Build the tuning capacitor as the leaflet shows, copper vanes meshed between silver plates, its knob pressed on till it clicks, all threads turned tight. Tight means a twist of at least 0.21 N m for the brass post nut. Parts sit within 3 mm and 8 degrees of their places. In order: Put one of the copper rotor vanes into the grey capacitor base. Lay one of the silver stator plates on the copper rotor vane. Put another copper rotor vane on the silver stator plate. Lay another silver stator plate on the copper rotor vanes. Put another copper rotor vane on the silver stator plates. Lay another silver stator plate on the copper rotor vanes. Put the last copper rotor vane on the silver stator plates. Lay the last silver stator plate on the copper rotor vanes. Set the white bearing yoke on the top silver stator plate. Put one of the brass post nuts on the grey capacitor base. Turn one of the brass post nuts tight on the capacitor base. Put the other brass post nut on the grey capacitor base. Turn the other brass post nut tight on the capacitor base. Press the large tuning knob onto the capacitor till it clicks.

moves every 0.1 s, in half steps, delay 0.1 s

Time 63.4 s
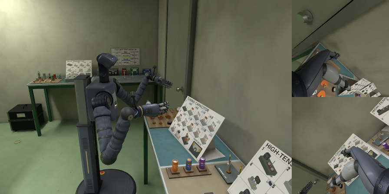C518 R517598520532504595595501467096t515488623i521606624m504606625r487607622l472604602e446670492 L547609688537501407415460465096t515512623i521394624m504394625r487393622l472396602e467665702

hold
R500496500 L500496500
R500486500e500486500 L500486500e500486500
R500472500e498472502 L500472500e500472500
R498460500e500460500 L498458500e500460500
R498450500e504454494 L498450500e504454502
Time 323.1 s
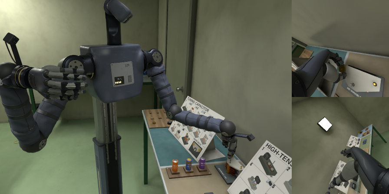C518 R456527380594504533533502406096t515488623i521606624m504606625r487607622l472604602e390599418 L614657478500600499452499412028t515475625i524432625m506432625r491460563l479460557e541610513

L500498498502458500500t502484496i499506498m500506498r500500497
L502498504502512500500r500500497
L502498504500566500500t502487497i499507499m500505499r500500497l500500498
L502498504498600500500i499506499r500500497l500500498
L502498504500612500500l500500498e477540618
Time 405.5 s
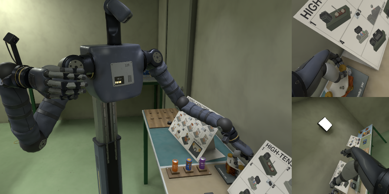C518 R456527381594504533533501406096t515488623i521606624m504606625r487607622l472604602e390599418 L618657453500600500413500549019t521473624i523437625m506440625r490458556l478458551e556604535

L498502498498532500500t497472490i499515495
L498502496498520500500
Lt497472490
hold
hold
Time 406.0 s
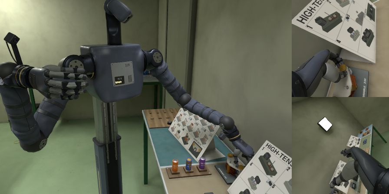C518 R457527381594504533533501406096t515488623i521606624m504606625r487607622l472604602e390599418 L618657453500600500425500566019t521472624i525437625m506441624r490458556l478458551e560601538

L498500496t497479493i498511496m499508496
L498498498500498500500t499493498i499503499m500503499
Lt501501500i500499500m501500500
L498498498500492500500t501502500i500497500m501499500
L498498498500464500500t501503500i500496500m500497500
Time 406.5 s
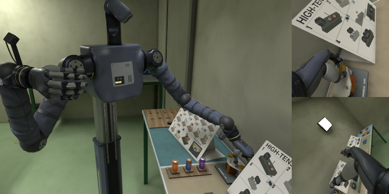C518 R457527380594504533533501406096t515488623i521606624m504606625r487607622l472604602e390599418 L618657453500600500425500566021t520474624i525436625m506439625r490458556l478458551e560601538

L498500498500434500500t495494499i499502499m499502499r500502510l501503508
L498500500500420500500t496482496i498509498m499508497r500502508l501502507
L500498500502422500500t499473492i498514497m499513495r500500503l501500503e470518436
L500498502502448500500t503472490i498513496m499516493r500500497l501499498
L502498502500482498500m499517493r500500497
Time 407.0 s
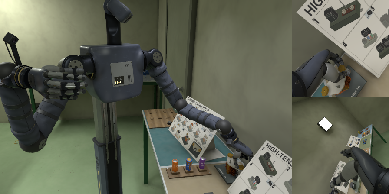C518 R456527380594504533533501406096t515488623i521606624m504606625r487607622l472604602e390599418 L617657452499600499403500525020t516472624i524437625m506436625r490460564l479461558e552607527

L502500502500510498500t507473490r500500497l500500498
L502500504500526500500t507472490m500516493l500500498
L502502502500530500500r500499497l500500498
L502502500500532500500
L500502500500534500500m500514494r499499498l500499498
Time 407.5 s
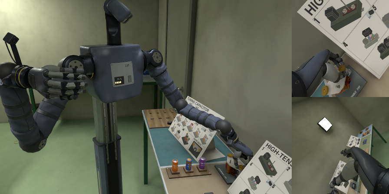C518 R456527380594504533533501406096t515488623i521606624m504606625r487607622l472604602e390599418 L618657452500600500403500526018t517472624i524438625m505439625r491459559l479460553e553607529

L500502500500534500500t502475491i498511496m500511495r499499498
L500502500500532500500t500479493i498510497m501509496
L500502500500532500500t498476492i498512497m501510496r500499499l500499499
L498502498500534500500t497474491i498514496m501511495
L498502498500532500500t496473490i498515495
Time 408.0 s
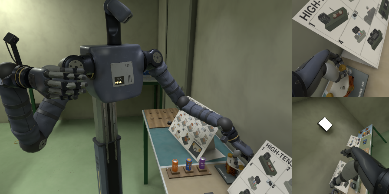C518 R456527381594504533533501406096t515488623i521606624m504606625r487607622l472604602e390599418 L618657453500600500416500554018t522472624i524437625m506440625r490458556l478459551e557604536

L498502498500520500500m500512494
hold
hold
L498500498t497479493i497511496m500509496
L498498498500498502500t499493498i499504499m500503499
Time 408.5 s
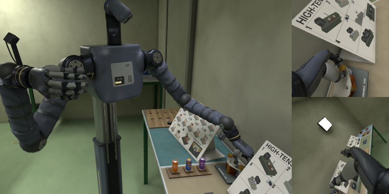C518 R456527381594504533533501406096t515488623i521606624m504606625r487607622l472604602e390599418 L618657453501600500425501566018t522471624i525437625m506440625r490457556l478458551e560602538

Lt501501500i500499500m500499500
L500500498500492500500t501502500i501498500m500499500
L498500498500464500500t501503500i500497500m500497500
L498498498500434500500t493494499i499503499m500502499r500503510l501503509
L500498500500420500500t495483496i498509498m500508497r500502508l501503507
